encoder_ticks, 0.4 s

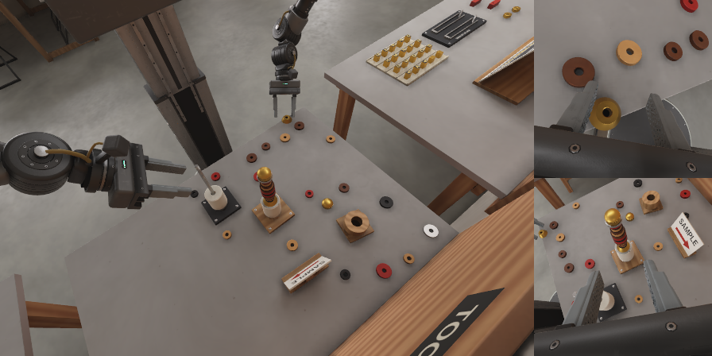R joints 85 53 -112 121 -25 -4 -108, 458 -153 348, 17 68 -71, 97 -25 0, 47. L joints 10 53 -113 96 49 -11 -130, 198 277 43, 55 -46 -70, -51 -84 15, 56. Torso joints 927. Base. Camera 788 -123 756, -48 22 -85, 57 81 -11
3013,2652,774,3427,1769,1998,818,47,2162,2649,760,3143,2603,1928,573,56,927,0,0,2048

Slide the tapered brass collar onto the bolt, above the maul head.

3014,2652,774,3428,1768,1998,819,47,2034,2578,846,3139,2800,1822,700,56,927,0,0,2048
